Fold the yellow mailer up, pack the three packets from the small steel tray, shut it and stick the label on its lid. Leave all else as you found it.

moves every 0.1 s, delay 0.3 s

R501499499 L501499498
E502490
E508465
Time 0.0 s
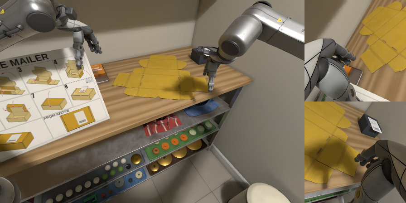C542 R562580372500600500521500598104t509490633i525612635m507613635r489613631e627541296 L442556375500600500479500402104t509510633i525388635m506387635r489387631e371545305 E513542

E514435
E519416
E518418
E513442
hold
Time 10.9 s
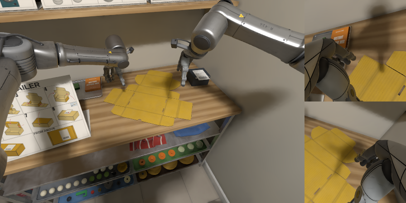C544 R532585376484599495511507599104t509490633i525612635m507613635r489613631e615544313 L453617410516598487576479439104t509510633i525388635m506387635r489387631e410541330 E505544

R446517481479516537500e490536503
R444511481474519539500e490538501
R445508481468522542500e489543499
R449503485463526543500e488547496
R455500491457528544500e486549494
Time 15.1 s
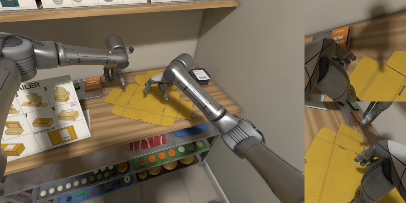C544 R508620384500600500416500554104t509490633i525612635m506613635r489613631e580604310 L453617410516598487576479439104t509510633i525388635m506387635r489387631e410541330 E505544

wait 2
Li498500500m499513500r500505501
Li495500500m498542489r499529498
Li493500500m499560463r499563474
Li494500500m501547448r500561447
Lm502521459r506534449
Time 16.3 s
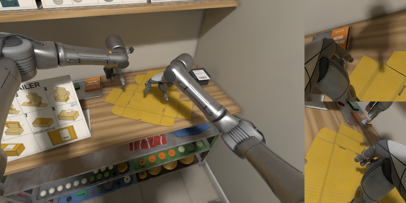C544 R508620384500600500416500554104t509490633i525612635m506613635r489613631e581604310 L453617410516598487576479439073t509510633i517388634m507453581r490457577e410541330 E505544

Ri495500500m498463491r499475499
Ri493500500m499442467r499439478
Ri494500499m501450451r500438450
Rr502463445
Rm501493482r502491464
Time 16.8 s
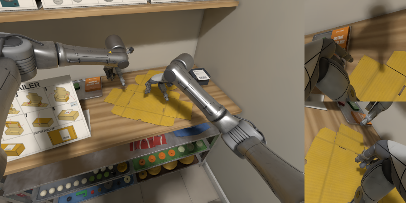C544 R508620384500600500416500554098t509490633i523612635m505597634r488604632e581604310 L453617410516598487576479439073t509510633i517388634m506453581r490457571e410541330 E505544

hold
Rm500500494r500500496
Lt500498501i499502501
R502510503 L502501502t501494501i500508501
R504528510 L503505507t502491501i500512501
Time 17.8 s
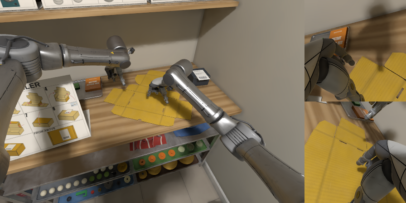C544 R509630388500600500416500554071t509490633i517608636m506547580r489543572e580606309 L454619413517598486576479439058t510501635i517400635m506453581r490457571e413543331 E505544

R501517499 L504508510t502491496i500509493
R501512498 L504508511t502490493i500504497
R501512498i500506498 L504509512t502490490i500504499
Ri500506498 L504510513t502490492i500502500
Rt500502501i500507498 L504510512t501493498i501504499m500500499
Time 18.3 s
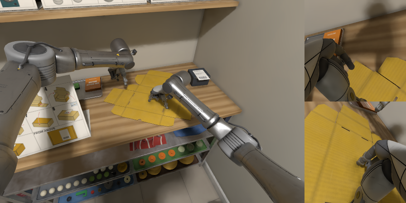C544 R510643392499600501416499554072t509489633i516608636m506547580r489543572e578609307 L455624419517598486576478439040t512492633i517418624m506453581r490457571e421548334 E505544

Ri501508498 L504510511501500501500t500489501i502513496m500500497r500499498
L503509510t500502500i500499500m500501500r499500500
Rt500503501i501504499 L503509509t500501498i499496501m500500501r500500501
L502509507
Rt500504501 L502509504t500501500i500501500
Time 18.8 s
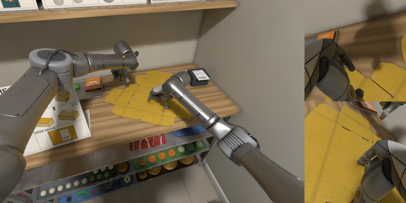C544 R510644392500600501416499554075t509488632i516612634m506547580r489543572e577609307 L457629426516598486576479439022t515478624i518426622m506453579r490457571e430554337 E505544

Ri501503499 L501509503t500499499i500499500
Rt500504501i501502499 L501510501
Rt501505502 L500510500
Ri502501500 L500509500
L500509499
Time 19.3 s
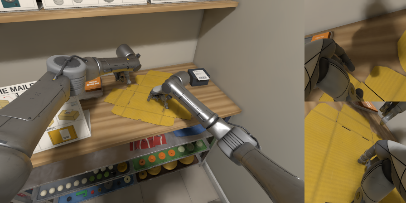C544 R510644392500600501416500554076t509488632i516614633m506547580r489543572e577609308 L458634430516598487576479438025t515479623i517423623m506453580r490457571e438559338 E505544

Rt501505502i502500501 L500507499
Ri501499501
Rt501506502
Ri501499501
Ri501498501
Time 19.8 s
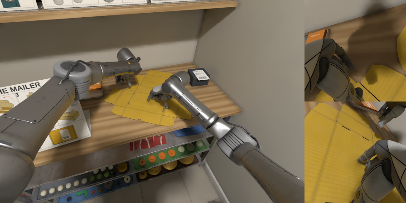C544 R510644392500600501416500554076t509489633i517615633m506547580r489543572e577609307 L458639430516598487576480438024t515478622i517421623m506453580r490457571e440563337 E505544

L503504499
Rt501507502i501498501 L505511501500501500500
Ri501497501 L506515501
L504512500
L504507498
Rt501508502i501496501 L506503496
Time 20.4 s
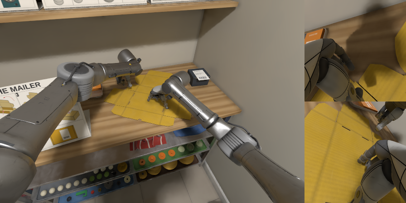C544 R510644392500600501416500554076t509489633i516614634m506547580r489543572e578609307 L459641431516598487576479438024t515478622i517421623m506453580r490457571e443565337 E505544

L507501496
Ri501495502 L508500496
Rt501509503 L507500496
Ri501494502 Li500500501
Rt501510503 L501497498e504496500
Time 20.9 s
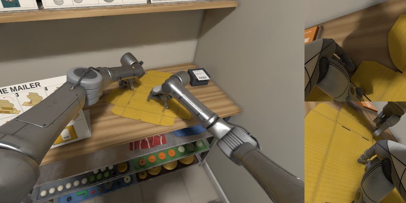C544 R510644392500600501416500554076t509488632i516614633m506547580r489543572e577609307 L462645431516598487576480438024t515478622i517421623m506453580r490457572e448568337 E505544

L501492498i500502500
Ri501494502 L503486497i500503500
Ri501493502 L505481497
Rt501510503i501492502 L509480496i501505499
Rt501511503i501491502 L514479495
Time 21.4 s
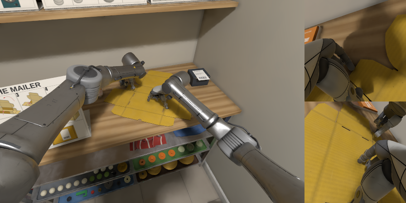C544 R510644392500600501416499554076t509489633i516614634m506547580r489543572e577609307 L464644430515598487576480438025t515478622i516419624m506453580r490457572e447566337 E505544

Ri501489503 L518480493i501507498
Ri501488503 L520484493i501508498
Ri501486504 L511489496i501509498
Rt502512503i502485504 L495495500i501509499
L480505504
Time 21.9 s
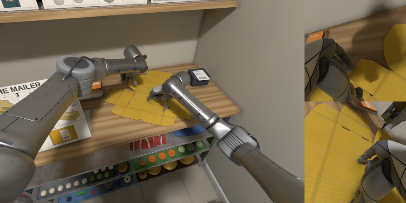C544 R510644392500600501416499554076t509488632i516613633m506547580r489543572e578609307 L468633429515598488576480438026t515478622i516417624m506453580r490457572e444559338 E505544

R502511498t502513504 L472517507i500499500
L476529506i499496501
L485536503
Ri501486503 L493529501
L498514499i500499500
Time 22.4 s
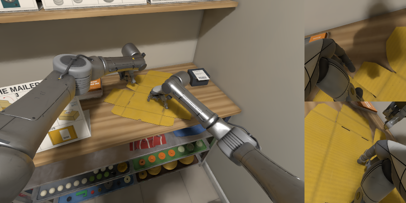C544 R510644392500600501416499554075t509488633i517612634m506547580r489543572e577609307 L464633430516598487576480438022t515478622i517426623m507453580r490457572e442559338 E505544

Rt502514503
Rt502514504
L499500498
hold
Rt502515504
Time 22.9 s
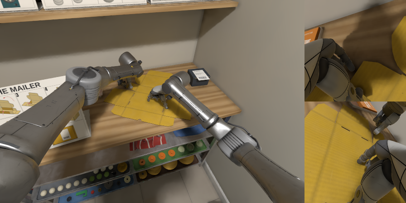C544 R510644392499600501416499555074t509489633i517612634m506547580r489543572e577609307 L460644431516598487575479438024t515478622i517422624m506453580r490457572e447568336 E505544

L499501498t500499501
hold
hold
hold
L508500496
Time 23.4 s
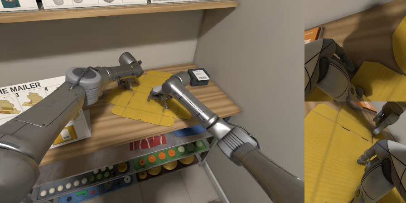C544 R510644392499600501416499554074t509489633i517611634m506547580r489543572e577609307 L459644431516598487576480438024t515478622i517421624m506453580r490457572e447568337 E505544

L516498494
Rt502515503 L520492493e504491501
Ri500486503 L519484493
Rt502516503 L519476493
L522473492
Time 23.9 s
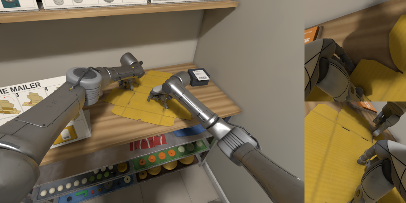C544 R510644392499600501416499554074t509489633i517611634m506547580r489543572e578609307 L462644430516598487576480438023t515477623i517421624m506453580r490457572e447568337 E505544

Rt502517504 L527476491
L532484490
L535493490499500499500
L535502489498500498500
Rt502517504 L532513490497500497500i500502500
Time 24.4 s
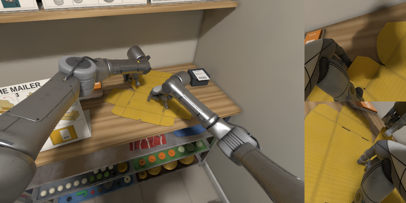C544 R510644392500600501416499554074t509489632i516611634m506547580r489543572e578609307 L474634427516598487576480438024t515477623i517420624m506453580r490457572e446559338 E505544

L526521492
L518526494499500498500i500502499e527517495
Ri501486503 L511521496
Rt502517504 L504492498
L499464497
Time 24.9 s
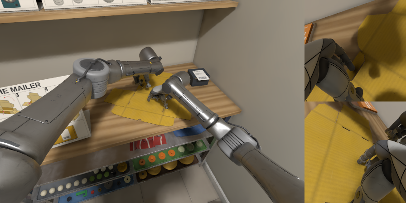C544 R510644392500600501416499554074t509489633i516611634m506547580r489543572e577609307 L490636423519597485575476439024t515477623i517421624m506453580r490457572e457562337 E505544

L490453493500500500500
L482462485i500499501
Re499503498 L470475477e447473501
Ri501487503 L461487470500500501500
L456494465
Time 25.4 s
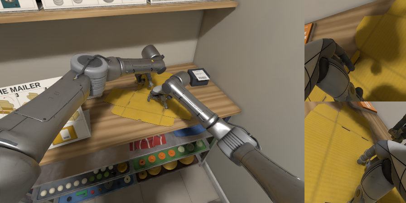C544 R510644392500600501416499554073t509490633i516611634m506547580r489543572e577609307 L492630421519597485575475438023t515477623i517422623m506453580r490457572e452556338 E505544

L456498464
L456503464499500501500
Rt502516503 L457508465e451496483
L457514465500500501500e454497481
L458517466500500501500
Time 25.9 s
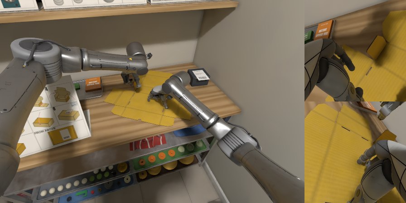C544 R510644392500600501416499554072t509490633i516611634m506547580r489543572e578609307 L474623405518597486575477438023t515477623i517421624m506453580r490457572e421546335 E505544

Rt502516503 L460521467
L465522471499500501500
Rt502516504 L477527481
L489528491
L498519497
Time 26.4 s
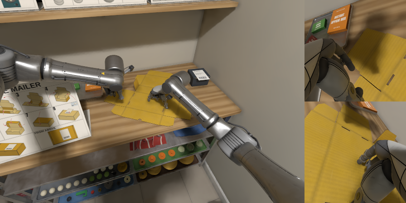C544 R510643393500600501416499554073t509490633i516611634m506547580r489543572e578609308 L452629387517598487576479438023t515477623i517421624m506453580r490457572e397545325 E505544

L500507499
hold
L500500500
hold
hold
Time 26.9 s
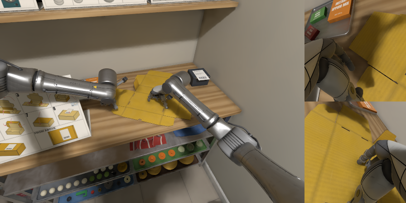C544 R510643393499600501416499554072t509490633i517610635m506547580r489543572e578609308 L446640382516598487576479438023t515477623i517421624m506453580r490457572e392550321 E505544

Rt502515503 L502500501
L502500502
L502499502
L501499501
hold
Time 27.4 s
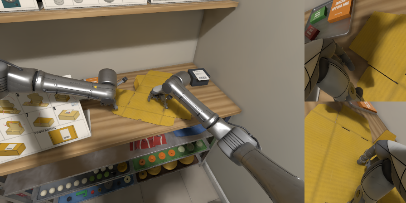C544 R510643393500600501416499554073t509490633i516610635m506547580r489543572e578609308 L446640382516598487576479438023t515477623i517421624m506453580r490457572e392550322 E505544

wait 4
Rt502516504
hold
hold
hold
L501507500e505502504
Rt502514503 L502513500
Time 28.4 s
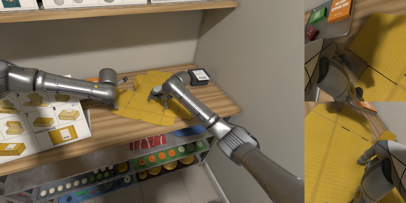C544 R510643393499600501416499554072t509490633i516610635m506547580r489543572e578609308 L446640382516598487576479438023t515477623i517421624m506453580r490457572e393550322 E505544

L503514500
L504510499
L505506498
L507502498
L509501497
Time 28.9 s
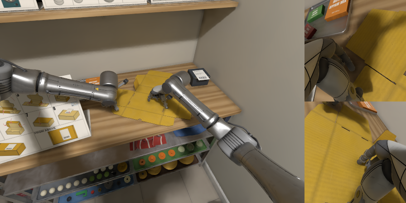C544 R510643393500600501416499554072t509490633i516610635m506547580r489543572e578609308 L447644382516598487576479438023t515477623i517421624m506453580r490457572e394552323 E505544

L509501498500501500500
L507501499
L504500499500500500500
L503496499
L503490499
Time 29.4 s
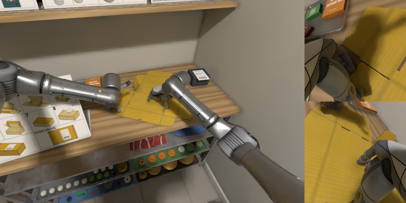C544 R510643393500600501416499554072t509490633i516610635m506547580r489543572e578609308 L450645382516598487576480438023t515477623i517422623m506453580r490457572e395553324 E505544

L505484499
L508481498
L512480497i500504499
Re497503498 L516479496e507487505
L519482495i501507498
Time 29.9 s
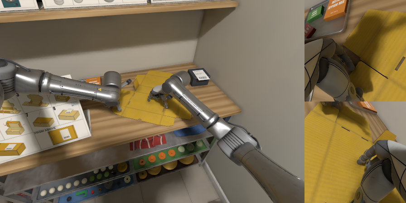C544 R510643393500600501416499554073t509490633i516610635m506547580r489543572e578609308 L451641381516598487576480438025t515477623i516419624m506453580r490457572e395551323 E505544

L519485495i501509498
L506491499i502510498
L490498504i501510499
L477511507i501506499
Rt502513503 L473522508i500498501
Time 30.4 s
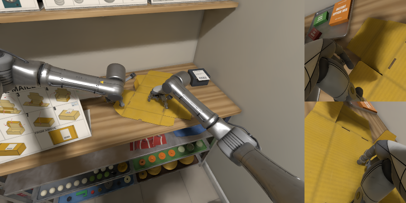C544 R510644393500600501416499554073t509490633i516610635m506547580r489543572e578609308 L457631380515598488576481438026t515477623i516417623m506453580r490457572e398546325 E505544

L479532505i499496501
Rt501512503 L488534503i499496501e500519500
L496523501e503512502
Rt501511503
L501500500t500501499
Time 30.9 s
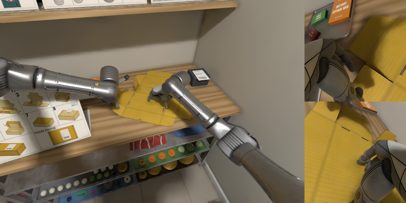C544 R510643393500600501416499554072t509490633i516610635m506547580r489543572e578609308 L448638382516598487576479438022t515477623i517423623m506453580r490457572e393550322 E505544

hold
hold
hold
Rt501510503 L509500498
L517499495
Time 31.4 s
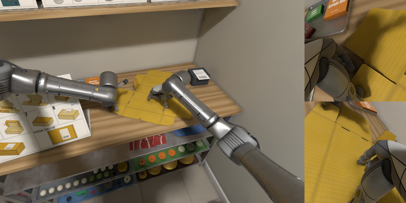C544 R510642393499600502416499554072t509490633i516610635m506547580r489543572e578609308 L446643382516598487576479438024t515477622i517422623m506453580r490457572e393551322 E505544

L520493494
L519484495
L521477495
L523473494
Ri502488503e498503498 L528477492e515487509
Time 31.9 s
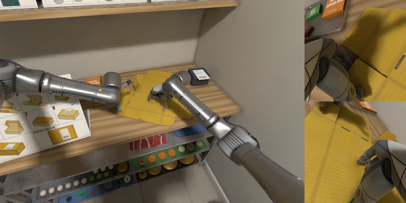C544 R510642393499600502416498554072t509490633i516610635m506547580r489543572e578609308 L451642381516598487576480438024t515478622i517422623m506453580r490457572e396551324 E505544

L533483491
L535493490499500499500
L535502490498500498500
L531513491497500498500
L527520493498500498500
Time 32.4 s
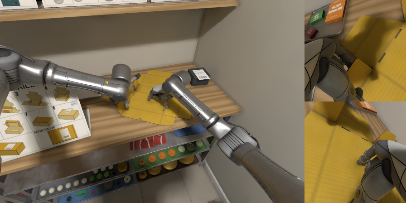C544 R510642393499600502416498554072t509490633i516609635m506547580r489543572e578609308 L464631377516598487576480438025t515478622i517421624m506453580r490457572e402546327 E505544

L519525495499500498500e516516506
L512521497t500502500i500499499
L506493499t499505502i500495501
L502464500499501500500t498508506i499490506
L500453502500503500500t497512509i500489509
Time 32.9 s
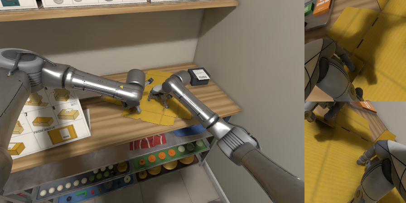C544 R510642393499600502416498555072t509490633i517609635m506547580r489543572e577609308 L479638373519597484575475439025t515478622i517421624m506453580r490457572e412552332 E505544

R502509498 L501460504501506500500t497509509i500492509
R502497498t501511503 L502474509501511500500t498509506i500491506e497482498
R503484498t501507502i500489503 L503486513502515500500t498510503i500490503
R503478499t500503500i499495500 L503495514503517500500t498511501i500489501
R503477500t500501499i498499498 L503497513503519499500t498511500i500490500
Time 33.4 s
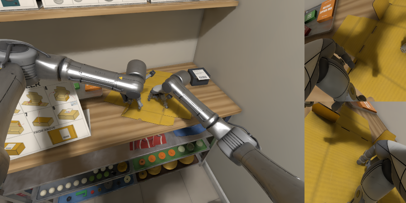C544 R510642393499600501416499555072t509490633i517610635m506547580r489543572e577609308 L481625374519597484572475435044t512490631i516408632m506453580r490457572e411544331 E505544

R508486503501501501500t501504499 L503499512503519499500t498509499i500491499
R514493507501501502500t501507499i500499498 L503500514504519499500t499507499i500494499
R519498509501501502500t501509499i500497499 L503501515504519500500
R519498509502501503500t502509496i500493496 L504501515504519500500
R518498509502501503500t502509493i500491493 L504501514503519499500e497503499
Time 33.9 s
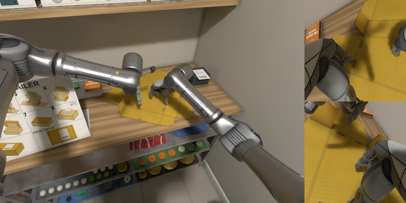C544 R512634392499600501416499555057t510499634i516597637m506547580r489543572e580606309 L482621380514597483548478415068t509506634i516390635m506453580r490457572e409541329 E505544

R519498509502501502500t502509490i500490490 L503501513503519499500e497502499
R518497509502501502500t502510492i500491492 L503500514504519499500e500501500
R518498509502501502500t501507497i500499500 L503501514504520499500e500502500
R519498509502501502500t500507500i501493500m501500498r500500498 L503500514504520499500e500504500
R519498509502502502500t499497501i500498498m501500500r501500500 L503500514504519500500
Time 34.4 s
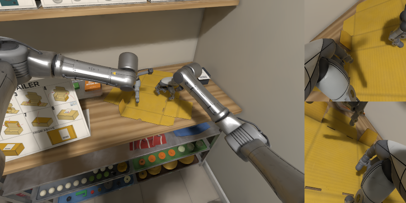C544 R521633398495600504418493556036t513515627i516586628m506547580r489543572e584605308 L483622389509598484516483403073t509510633i516389635m506453580r490457572e407543329 E505544

R518498509502501503500t500498498i500499496m500500501r500500501 L503501513504518500500
R518497509502501503500t500499498i500501498r500500501 L503502512503519499500
R518498509501501502500t500502499i500499500 L502505509503519499500
R518498509501501502500t500501500i500497499 L501508506504519499500
R517498509502501502500t500507499i501491498m500500497r500500498 L501511502504519499500
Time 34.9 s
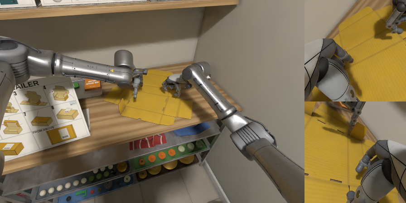C544 R530632404491599507419488558028t514519624i517580624m507547580r490543571e588603308 L484622397504599488481489402073t509510633i516389635m506453580r490457572e406542328 E505544

R517498509502501502500t500501500i500499500m500499500r500500499 L500514499503519499500
R516499508502501502500t500502499i500499500 L500515498503519500500e504503502
R515500507502501502500t500499500i499504501m500500502r500500501 L500515498503519500500
R511503504 L501514498504519500500
R508506503501501501500 L500516498504519499500
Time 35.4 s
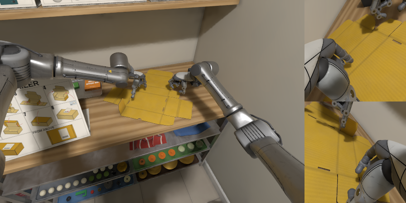C544 R539631409487599510421483559021t515524622i517574622m507547579r489543570e591601309 L485627400501600493448495415073t509510633i516389635m506453580r490457572e405545328 E505544

R504508502 L500515498503519499500
R502510500 L500515498503518500500
R501511499 L501515498502512500500
R501511498 L501516498
R500507498 L500517498
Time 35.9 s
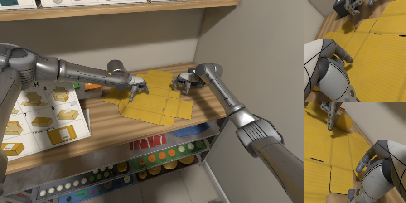C544 R544634413484598512422480559023t515523622i517578623m506547581r489543571e592601309 L485636400501600498422499438073t509510633i516389635m506453580r490457572e407547329 E505544

L499516498
L499513497
hold
Lt500498501i501497499
L498513498t500497501
